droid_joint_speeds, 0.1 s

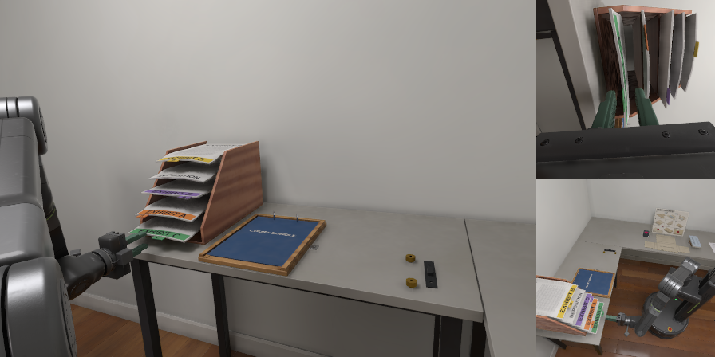R joints -71 76 67 60 -69 58, 477 564 829, 96 29 0, 0 0 100, 26. Torso joints 447. Base. Camera 36 -339 1209, 72 66 -23, 66 -75 -6

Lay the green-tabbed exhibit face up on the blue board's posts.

[0.15, 0.07, -0.23, -0.08, 0.16, -0.10, 0.76, 0.000, 0.000, 0.000, 0.00]
